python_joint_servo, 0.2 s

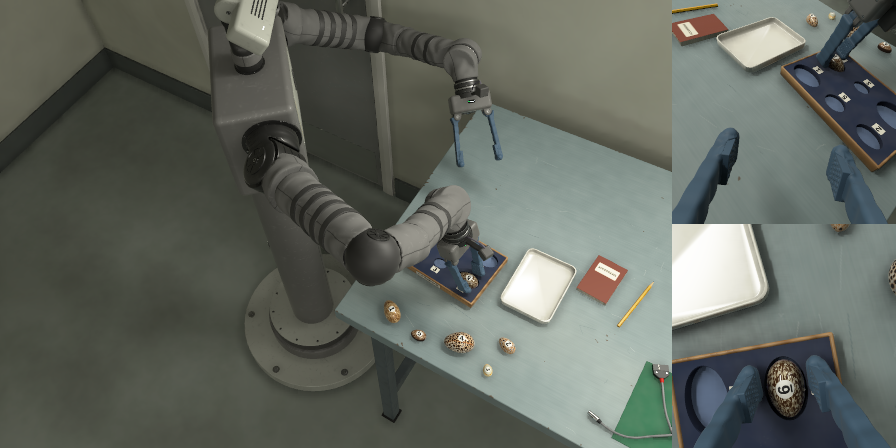R joints -51 119 25 125 -131 72 93, 438 -403 37, 19 -22 -96, -75 -66 0, 41. L joints 55 19 -55 95 -120 77 -53, 525 -121 125, 0 -79 -62, -100 -1 0, 80. Camera 169 -1204 1540, -1 56 -83, 98 -14 -11
right.servo_j([-0.892, 2.075, 0.440, 2.189, -2.279, 1.256, 1.622])
right.gripper.move(0.041)
left.servo_j([0.954, 0.327, -0.963, 1.658, -2.088, 1.352, -0.927])
left.gripper.move(0.080)

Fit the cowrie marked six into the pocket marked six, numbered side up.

right.servo_j([-0.857, 2.073, 0.437, 2.203, -2.261, 1.277, 1.604])
right.gripper.move(0.081)
